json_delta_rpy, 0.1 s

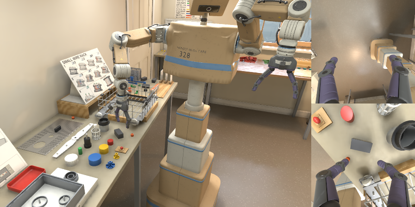R 427 -280 69, -1 0 -100, -35 -94 0, 72, tips 0 -45 146, 0 44 146. L 370 421 397, 0 0 -100, 0 -100 0, 126, tips 0 75 146, 0 -74 147. Base. Camera 1328 375 725, -81 -40 -43, -46 89 3

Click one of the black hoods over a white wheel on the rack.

{"right": {"position": {"x": 10.3, "y": -1.4, "z": -4.5}, "rotation": {"roll": 0.0, "pitch": 0.0, "yaw": -3.4}}}
